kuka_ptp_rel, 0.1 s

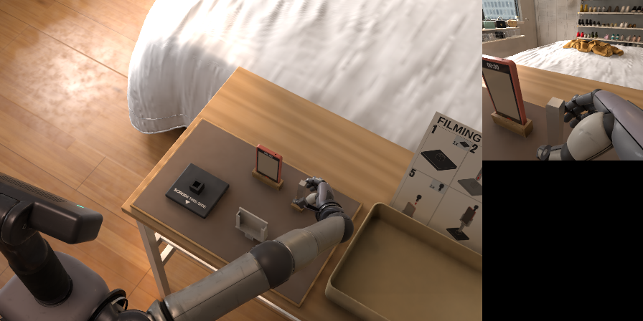R joints 99 26 12 54 61 -44 -59, 644 -179 88, -4 72 -69, 100 6 0, 46, tips 13 10 104, 18 68 106, 3 69 105, -10 69 102. Torso joints 754. Base. Camera -84 -505 1513, 43 30 -85, 57 -82 0

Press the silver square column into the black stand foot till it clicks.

PTP_REL {A1 -0.11, A2 -0.01, A3 0.07, A4 -0.08, A5 0.00, A6 0.02, A7 -0.02}
